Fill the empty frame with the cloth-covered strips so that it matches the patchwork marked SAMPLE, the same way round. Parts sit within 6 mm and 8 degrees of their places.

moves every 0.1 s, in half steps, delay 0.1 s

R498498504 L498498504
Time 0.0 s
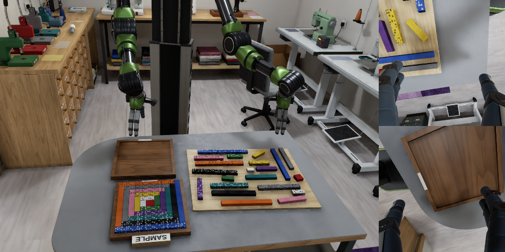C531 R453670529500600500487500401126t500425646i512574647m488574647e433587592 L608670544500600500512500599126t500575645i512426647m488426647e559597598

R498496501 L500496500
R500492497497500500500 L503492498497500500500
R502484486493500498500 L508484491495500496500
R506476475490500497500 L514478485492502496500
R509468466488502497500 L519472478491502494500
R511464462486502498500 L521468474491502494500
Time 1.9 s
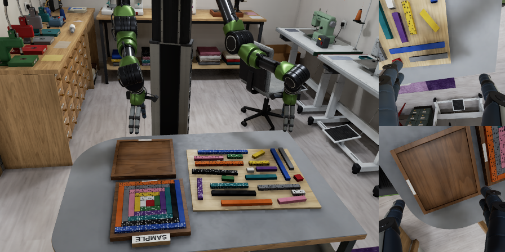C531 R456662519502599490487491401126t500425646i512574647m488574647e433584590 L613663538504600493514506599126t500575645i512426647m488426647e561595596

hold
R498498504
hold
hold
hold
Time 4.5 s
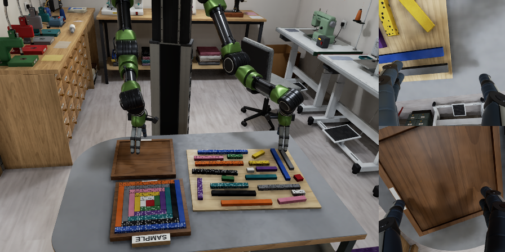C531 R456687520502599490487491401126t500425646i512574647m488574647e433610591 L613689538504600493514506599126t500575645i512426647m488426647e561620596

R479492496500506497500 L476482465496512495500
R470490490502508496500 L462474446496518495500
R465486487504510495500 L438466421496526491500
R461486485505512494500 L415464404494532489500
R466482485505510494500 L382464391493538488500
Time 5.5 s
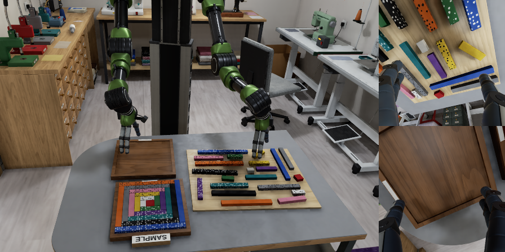C531 R448683515507599492477494403126t500425646i512574647m488574647e428607587 L581680508512598484549509587126t500575645i512426647m488426647e543619586

R463494478487508502500 L309518474500532503500
R440498470484512505500 L326526492504528509500
R423500468485514506500 L360524503510522513500
R414502470487516510500 L394522510511518514500
R425500477490514507500 L433514511510512513500
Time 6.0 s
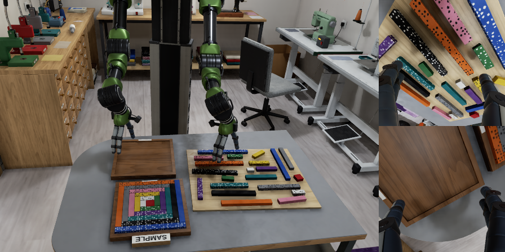C531 R440682510505598483471486405126t500425646i512574647m488574647e424609588 L545684502506598482566510575126t500575645i512426647m488426647e528621586

R444500485495510506500 L460508510507508510500
R468498494
R484498499 L492502506
hold
hold
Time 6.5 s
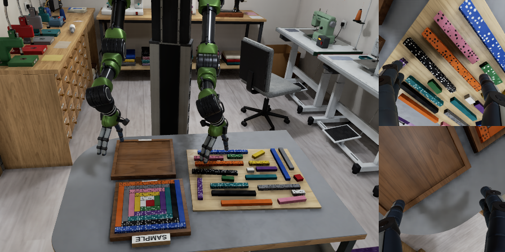C531 R429683506500598480466481408126t500425646i512574647m488574647e420608587 L536686503500599486569510571126t500575645i512426647m488426647e526620585

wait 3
L500496503
R501498504 L499494506
hold
hold
L500498503
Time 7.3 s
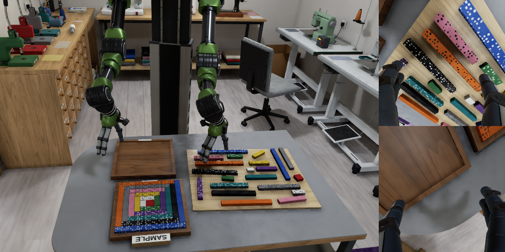C531 R429683506500598480466481408126t500425646i512574647m488574647e420608587 L536686504499599486570510571126t500575645i512426647m488426647e526620585

hold
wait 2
B502503492
B505508476
B510514458
B513518445
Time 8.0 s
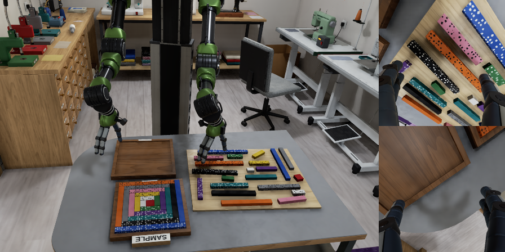C531 R425682507499598479463481409126t500425646i512574647m488574647e419608587 L532685501499599486572510569126t500575645i512426647m488426647e525620583

B515521437
B516522434
B516521437
B513518445
B509513459
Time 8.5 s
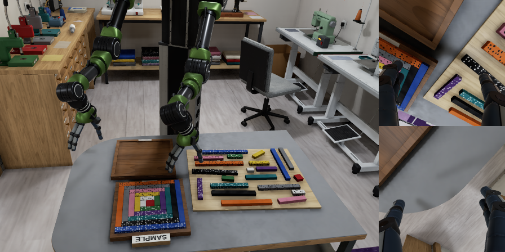C531 R399683511495598480444481419126t500425646i512574647m488574647e410608592 L503686482496599487585510552126t500575645i512426647m488426647e513620564

B505507477
hold
hold
R501496504
hold
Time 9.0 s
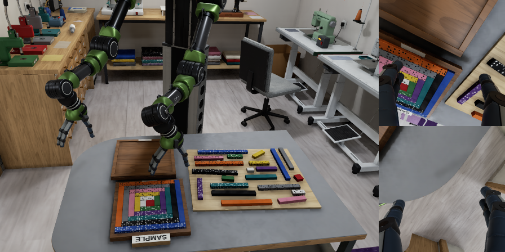C531 R390683515493598481438481424126t500425646i512574647m488574647e408608595 L491686478495599487589510545126t500575645i512426647m488426647e507621559

hold
hold
hold
hold
hold
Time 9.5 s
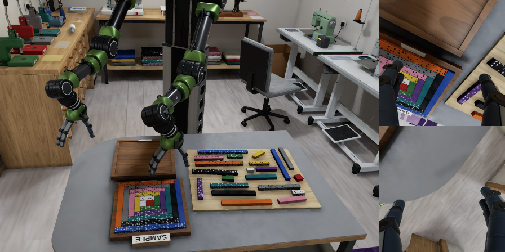C531 R390683515493598481438481424126t500425646i512574647m488574647e408608594 L491686478495599487589510545126t500575645i512426647m488426647e507620559

L504496499496496501500t500496500i500504500m500504500
L511494492492490499500t500488500i500512500m500512500
L523490478484480499500t500488500i500512500m500512500
L538484464476468498500t500489500i500511500m500511500
L554476449464454499500t500489500i500511500m500511500
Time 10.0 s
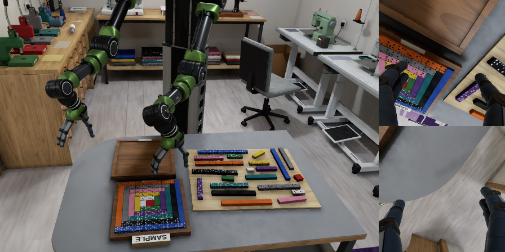C531 R390683515493598481438481424126t500425646i512574647m488574647e408608594 L492685477496599484587512548112t500565646i512436647m488436647e508621559

L570466437456440501500t500489500i500511500m500511500
L587454429448428501500t500489500i500511500m500511500
L602442426442418503500t500489500i500511500m500511500
L610432430438412504500t500489500i500511500m500511500
R500498503 L615424436436408508500t500489500i500511500m500511500
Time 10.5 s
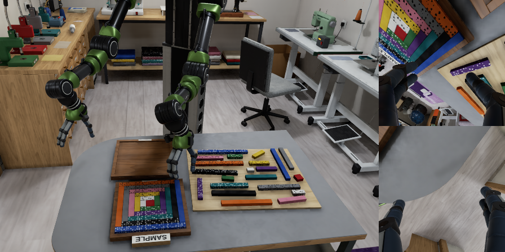C531 R390683515493598481438481424126t500425646i512574647m488574647e408608594 L506679463508590456561530573082t500550646i512451647m488451647e513622559

L617420449436406511500t500489500i500512500m500512500
L615418460435406514500t500489500i500512500m500512500
L615418476436406515500t500488500i500512500m500512500
L613420490437408520500t500488500i500512500m500512500
L611428504438408521500t500496499i500503499m500503499
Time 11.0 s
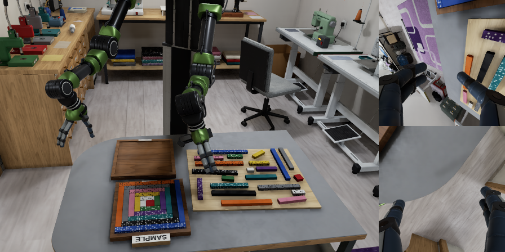C531 R390683515493598481438481424126t500425646i512574647m488574647e408607594 L530663452538567436508566574049t500534646i512468647m488468647e520624560

L606436518439408526500t500487496i500511497m500511497
L599444531440408530500t500497499i500502499m500502499
L593454543443408533500t500487497i500510498m500510498
L583470557443408538500t500502502i500500502m500500502
L576484568446408541500t500495499i500504500m500504500
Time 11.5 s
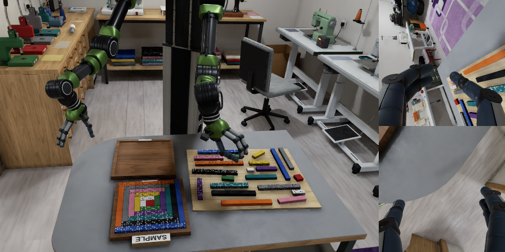C531 R390683515493598481438481424126t500425646i512574647m488574647e408607594 L551650455566552446458586531027t500522644i512478645m488478645e526627564

R498498504 L563502580447410545500t500505502i500497501m500497501
L552516589449410549500
L539532598453410553500
L527548605455412557500
L513562613460412560500
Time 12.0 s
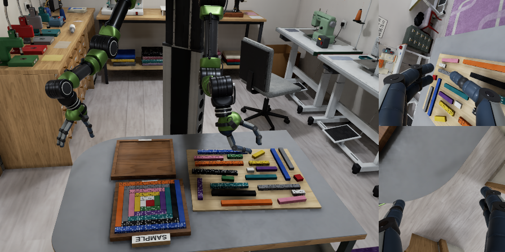C531 R390683515493598481438481424126t500425646i512574647m488574647e407607594 L564651470575560472434567466028t500523645i512478646m488478646e530633574

L500576620463414563500
L487588628467414565500
L473596636471414567500
L459600641475416569500
L449598644477418570500
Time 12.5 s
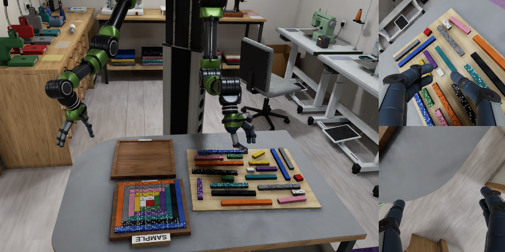C531 R390683515493598481438481424126t500425646i512574647m488574647e407607594 L564667494554584494450526417029t500523645i512477646m488477646e531640595

L442590639482424566500
L441580630487430560500
L446564611492442549500
L453550591495454539500
L465534567496468528500
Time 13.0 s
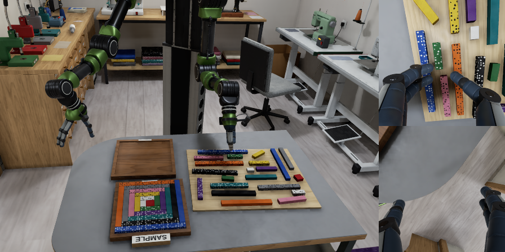C531 R390683515493598481438481424126t500425646i512574647m488574647e407607594 L553685521514599500492501400029t500523645i512477646m488477646e526642622

R500498503 L475522547499478518500
L488510527500488510500
L494504515
R500498503 L499500506500498503500
L500500503
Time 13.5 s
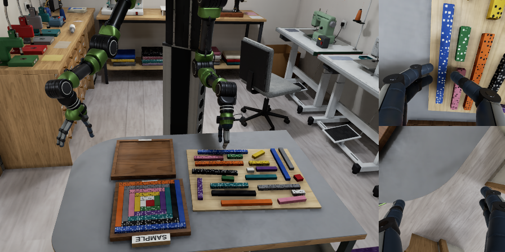C531 R390683515493598481438481424126t500425646i512574647m488574647e407607594 L548690530501600500508500400029t500523645i512477646m488477646e524641631

hold
hold
L500514500
L500528497
L500540497
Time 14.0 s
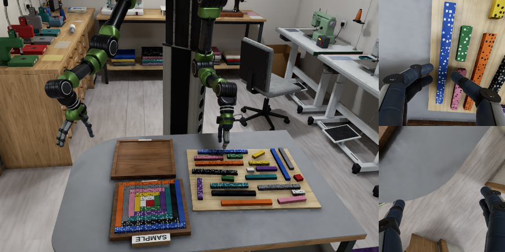C531 R390683515493598481438481424126t500425646i512574647m488574647e407607594 L547691530500600500508500400029t500523645i512477646m488477646e524641631

L500542497
L500538500
L500530503
L500518503
hold
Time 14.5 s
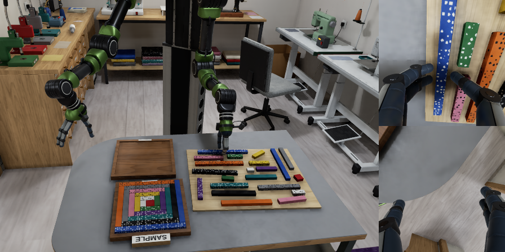C531 R390683515493598481438481424126t500425646i512574647m488574647e407607594 L547699529500600500508500400029t500523645i512477646m488477646e524641630

hold
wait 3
L501500502502502499500
L502502503
hold
L501502502
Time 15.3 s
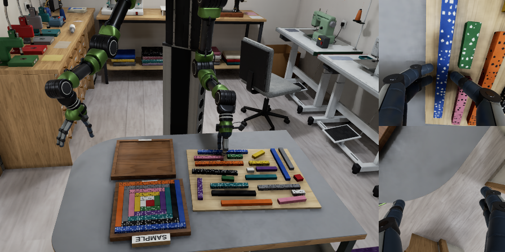C531 R390683515493598481438481424126t500425646i512574647m488574647e407607594 L548700529500600500508500400029t500523645i512477646m488477646e524641630

L500502503
L500504503
L500504503
hold
L500504503
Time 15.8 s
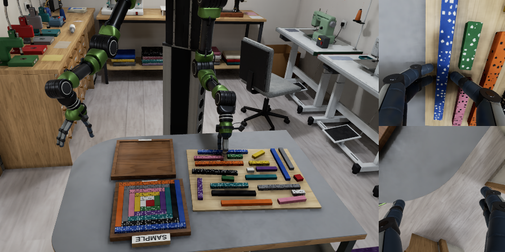C531 R390683515493598481438481424126t500425646i512574647m488574647e407607594 L548700529500600500507500400029t500523645i512477646m488477646e524641630

hold
L500506503
L500498503
hold
Lt500501501
hold
Lt500501500
hold
Lt500495500i500504501m500504501
Lt500495500
